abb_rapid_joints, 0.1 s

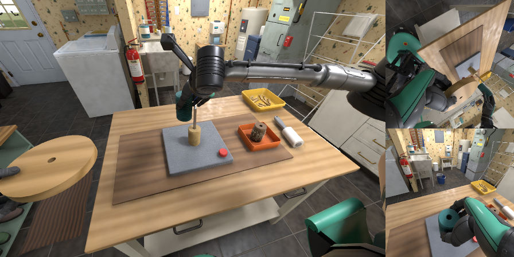R joints 100 56 -90 127 50 -86 130, 495 -137 301, 39 38 -84, 69 -72 0, 46, tips 15 16 124, 21 76 125, 4 77 125, -13 71 122, -28 73 109. L joints -14 44 35 127 110 -90 121, 339 234 300, 19 -97 12, -13 9 99, 13, tips 16 -32 125, 21 -61 125, 4 -59 125, -12 -56 121, -28 -57 109. Torso joints 351. Base. Head -19 40. Camera 95 -27 555, 70 -25 -67, -32 -95 1
T_ROB_R: MoveAbsJ [99.7,55.7,-90.1,127.4,49.8,-85.8,130.1], vmax, fine, tool0;
T_ROB_R: g_MoveTo 45.7;
T_ROB_R: Set_thumb [15.3,15.6,124.1];
T_ROB_R: Set_index [20.6,76.0,125.1];
T_ROB_R: Set_middle [4.2,76.6,125.3];
T_ROB_R: Set_ring [-12.6,70.6,122.0];
T_ROB_R: Set_little [-27.6,72.7,109.1];
T_ROB_L: MoveAbsJ [-14.2,43.7,35.0,127.2,110.3,-90.2,121.4], vmax, fine, tool0;
T_ROB_L: g_MoveTo 12.7;
T_ROB_L: Set_thumb [15.9,-32.3,124.6];
T_ROB_L: Set_index [21.2,-61.3,124.9];
T_ROB_L: Set_middle [3.9,-58.7,125.1];
T_ROB_L: Set_ring [-12.4,-56.1,121.2];
T_ROB_L: Set_little [-27.9,-57.2,109.0];
Set_torso [350.6];
Set_base [0.0,0.0,0.0];
Set_head [-18.8,40.0];

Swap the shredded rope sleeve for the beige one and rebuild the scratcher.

T_ROB_R: MoveAbsJ [101.3,57.9,-87.5,122.5,53.4,-83.6,122.9], vmax, fine, tool0;
T_ROB_R: g_MoveTo 31.2;
T_ROB_R: Set_thumb [16.3,31.3,121.6];
T_ROB_R: Set_index [20.7,66.4,123.4];
T_ROB_R: Set_middle [4.6,70.2,123.6];
T_ROB_R: Set_ring [-12.5,70.8,121.9];
T_ROB_R: Set_little [-27.6,72.5,109.1];
T_ROB_L: MoveAbsJ [-14.2,43.7,35.0,127.2,110.4,-90.1,121.4], vmax, fine, tool0;
T_ROB_L: g_MoveTo 0.6;
T_ROB_L: Set_thumb [15.4,-53.3,116.7];
T_ROB_L: Set_index [20.4,-52.5,122.4];
T_ROB_L: Set_middle [4.7,-51.8,122.4];
T_ROB_L: Set_ring [-12.1,-53.9,120.3];
T_ROB_L: Set_little [-27.8,-57.3,109.0];
